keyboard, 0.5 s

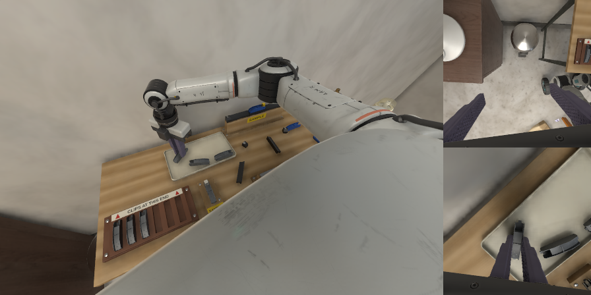R -167 481 350, 0 100 0, 90 0 -44, 17. L -549 185 -151, 0 100 0, 82 0 57, 128. Base. Head -35 52. Camera 1310, 0 79 61, 100 0 0

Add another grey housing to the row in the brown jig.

R> a4 r36 s33 q7 x17
